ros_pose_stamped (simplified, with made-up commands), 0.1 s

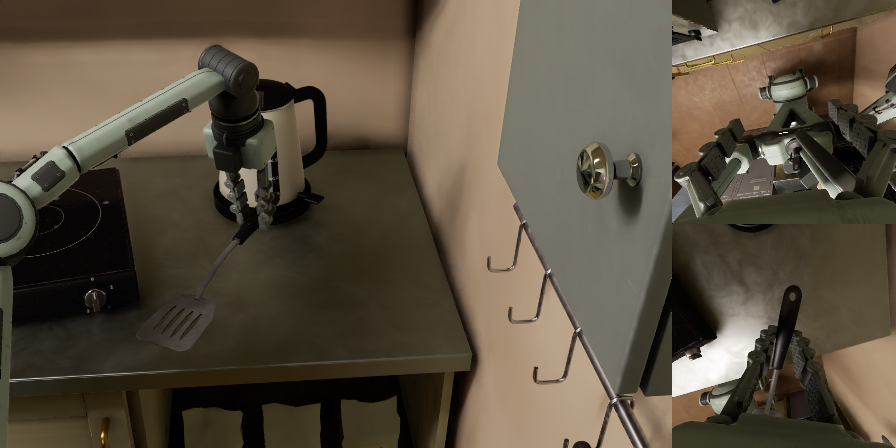R 605 -479 175, 18 -9 -98, -48 -88 -1, 23. L 334 -1 365, 0 0 -100, 0 -100 0, 116. Camera -414 -486 842, 82 -9 -56, -10 -99 2
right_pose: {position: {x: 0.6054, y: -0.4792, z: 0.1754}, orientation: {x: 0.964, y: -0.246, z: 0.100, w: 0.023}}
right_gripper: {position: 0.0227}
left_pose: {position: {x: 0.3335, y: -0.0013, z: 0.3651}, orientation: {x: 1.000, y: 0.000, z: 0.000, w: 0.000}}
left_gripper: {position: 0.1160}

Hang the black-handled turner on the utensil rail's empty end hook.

right_pose: {position: {x: 0.5636, y: -0.4895, z: 0.2004}, orientation: {x: 0.949, y: -0.295, z: 0.108, w: 0.035}}
right_gripper: {position: 0.0002}
left_pose: {position: {x: 0.3334, y: -0.0014, z: 0.3652}, orientation: {x: 1.000, y: 0.000, z: 0.001, w: 0.001}}
